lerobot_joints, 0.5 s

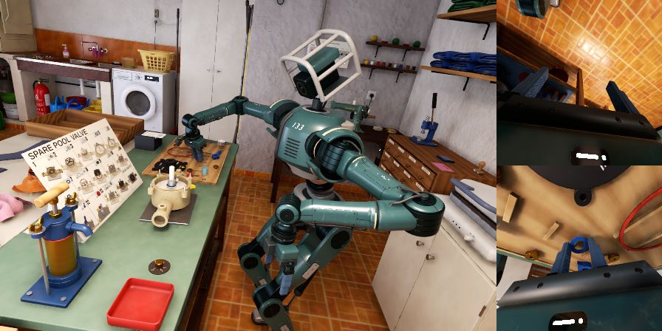R joints 85 70 -98 97 -96 97 -9, 388 -437 858, -27 -19 -95, 59 -81 0, 33. L joints 100 100 -114 129 -101 80 -149, 281 403 853, 0 0 -100, 0 100 0, 110. Torso joints 358. Base. Camera 602 989 1437, -30 -87 -38, -95 27 12
{"right_j1.pos": 84.9, "right_j2.pos": 70.0, "right_j3.pos": -97.8, "right_j4.pos": 96.7, "right_j5.pos": -96.0, "right_j6.pos": 96.6, "right_j7.pos": -8.6, "right_grip.pos": 30, "left_j1.pos": 99.7, "left_j2.pos": 99.6, "left_j3.pos": -114.5, "left_j4.pos": 129.3, "left_j5.pos": -100.8, "left_j6.pos": 79.5, "left_j7.pos": -148.9, "left_grip.pos": 100, "t1.pos": 358.3, "forward.pos": 0.0, "left.pos": 0.0, "turn_left.pos": 0.0}

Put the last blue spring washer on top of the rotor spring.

{"right_j1.pos": 93.2, "right_j2.pos": 66.2, "right_j3.pos": -93.5, "right_j4.pos": 99.7, "right_j5.pos": -90.0, "right_j6.pos": 106.7, "right_j7.pos": -2.5, "right_grip.pos": 27, "left_j1.pos": 99.5, "left_j2.pos": 99.5, "left_j3.pos": -114.7, "left_j4.pos": 129.2, "left_j5.pos": -101.0, "left_j6.pos": 79.2, "left_j7.pos": -148.9, "left_grip.pos": 100, "t1.pos": 360.1, "forward.pos": -0.1, "left.pos": 0.0, "turn_left.pos": 0.0}
